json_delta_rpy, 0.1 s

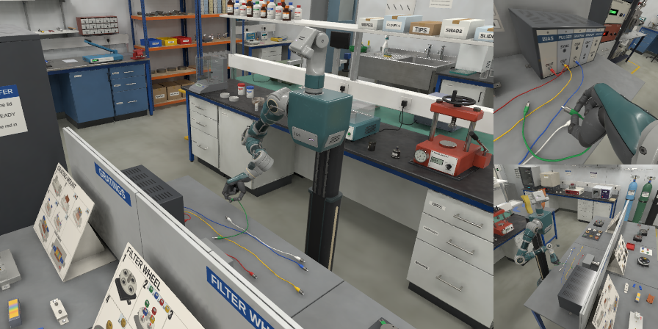R 333 -169 97, 37 22 -90, 52 -85 1, 0, tips 18 36 106, 18 56 109, 6 45 62, -10 43 56, -22 42 51. Base. Camera 1210 961 946, -59 -69 -42, -77 64 1

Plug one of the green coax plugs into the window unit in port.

{"arm": {"position": {"x": -1.0, "y": -27.3, "z": 0.9}, "rotation": {"roll": 0.4, "pitch": 0.2, "yaw": -2.1}}}
